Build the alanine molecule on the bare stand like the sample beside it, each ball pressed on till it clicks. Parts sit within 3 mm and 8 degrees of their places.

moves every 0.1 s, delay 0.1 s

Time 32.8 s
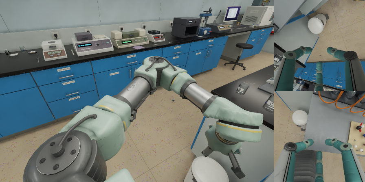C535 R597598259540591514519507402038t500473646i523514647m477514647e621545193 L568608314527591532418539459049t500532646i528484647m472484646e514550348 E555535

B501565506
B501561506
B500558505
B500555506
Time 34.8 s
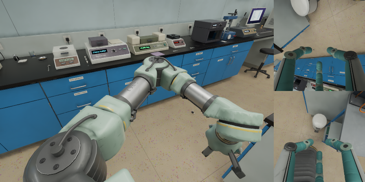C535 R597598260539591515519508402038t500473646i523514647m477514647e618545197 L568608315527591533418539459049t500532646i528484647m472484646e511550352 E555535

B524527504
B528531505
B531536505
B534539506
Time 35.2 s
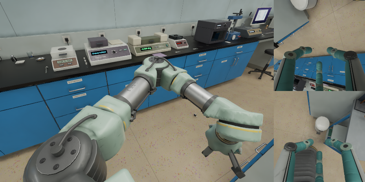C535 R597598259539591515519508402038t500473646i523514647m477514647e618545197 L568608315527591532418539459049t500532646i528484647m472484646e511550352 E555535

B537543506
B540546507
B542549507
B544551508
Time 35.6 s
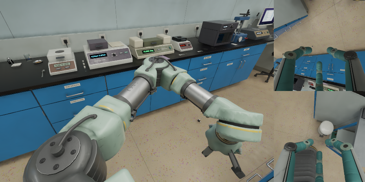C535 R597598259539591515519508402038t500473646i523514647m477514647e618545194 L568608315527591532418539459049t500532646i528484647m472484646e511550349 E555535

B547554508
B549556509
B550558509
B550559509
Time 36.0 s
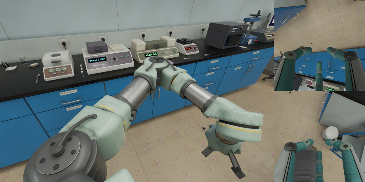C535 R597598259539591514519508402038t500473646i523514647m477514647e618545197 L568608315527591532418539459049t500532646i528484647m472484646e511550352 E555535

B551559508
B551559509
B551559509
B551559509
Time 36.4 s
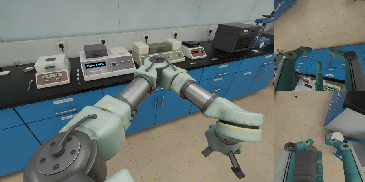C535 R597598259540591514519507402038t500473646i523514647m477514647e618545192 L568608314527591532418539459049t500532646i528484647m472484646e511550348 E555535

B551558508
B549557509
B547555508
B546553508
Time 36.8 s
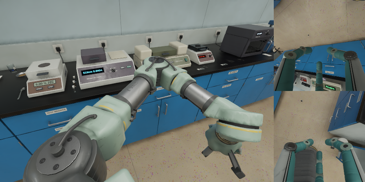C535 R597598259539591514519507402038t500473646i523514647m477514647e618545192 L568608314527591532418539459049t500532646i528484647m472484646e511550347 E555535

B544550507
B541548508
B538545507
B536541506
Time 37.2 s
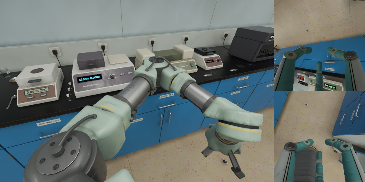C535 R597598259539591514519507402038t500473646i523514647m477514647e618545193 L568608314527591532418539459049t500532646i528484647m472484646e511550348 E555535

B533537505
B529534505
B526530505
B522525504
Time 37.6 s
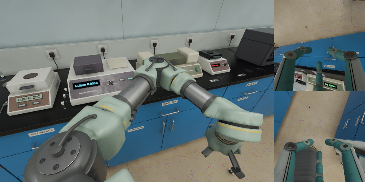C535 R597598259539591514519507402038t500473646i523514647m477514647e618545194 L568608314527591532418539459049t500532646i528484647m472484646e511550349 E555535

B518520503
B513516502
B510511502
B506506501
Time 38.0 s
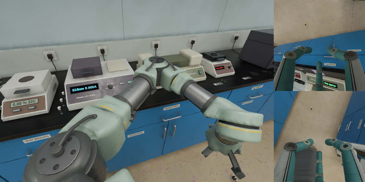C535 R597598258540591514519507402038t500473646i523514647m477514647e618545195 L568608314527591532418539459049t500532646i528484647m472484646e511549350 E555535

hold
hold
hold
hold
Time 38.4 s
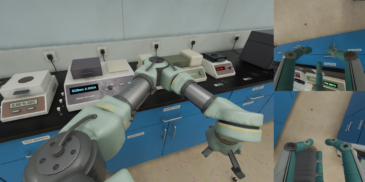C535 R597598259540591514519508402038t500473646i523514647m477514647e618545197 L568608314527591532418539459049t500532646i528484647m472484646e511550352 E555535

hold
hold
E493501
E473506
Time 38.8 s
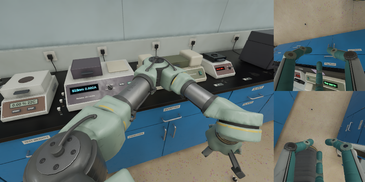C535 R597598259539591514519507402038t500473646i523514647m477514647e618545197 L568608315527591532418539459049t500532646i528484647m472484646e511550352 E555535

E441513
E406522
E377529
E361533
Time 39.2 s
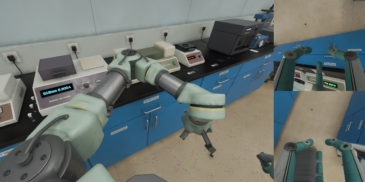C538 R586597283535591524542507409038t500473646i523514647m477514647e622544228 L544607330519591538430539440049t500532646i528484647m472484646e480548353 E541538

E360533
E374530
E402523
E439515
